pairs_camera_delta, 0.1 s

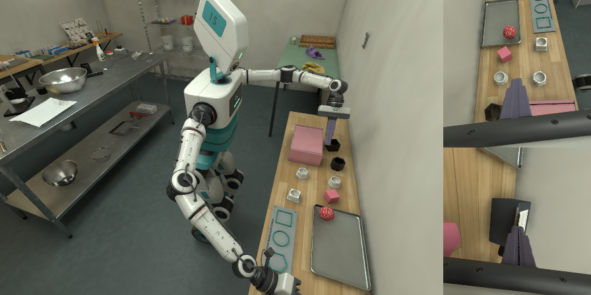R 287 473 609, 86 51 -6, 31 -61 -73, 0. L 499 -24 1024, -13 98 11, -97 -15 21, 0. Base. Camera 852, -3 -76 -65

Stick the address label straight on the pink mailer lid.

R: position x=-4 y=-8 z=-5 rotation rx=+0.4 ry=-0.7 rz=+0.8 grip=-1 | L: position x=+0 y=+0 z=+0 | base forward=+0 left=+0 turn_left=+0.0
